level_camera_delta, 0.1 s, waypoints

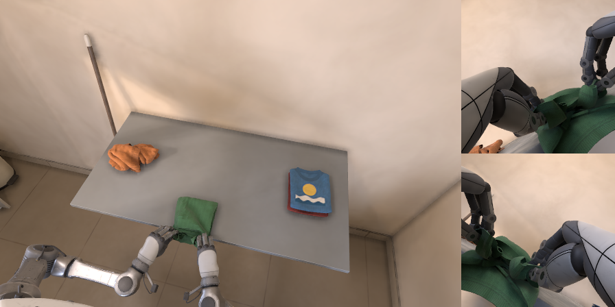R -97 1068 409, -14 50 85, -2 -86 51, 0, tips 18 47 133, 26 61 136, 7 60 136, -11 52 131. L -214 1068 436, 46 51 73, -23 86 -46, 0, tips 19 -51 132, 27 -59 136, 7 -55 135, -11 -52 131. Base. Camera 1104, 1 79 62, 100 -1 0

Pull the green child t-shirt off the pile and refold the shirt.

R500500500t501513495i497487495m500493497r500502500 L499500498500501500500t500490497i497512495m500502498r500499500 B500500500
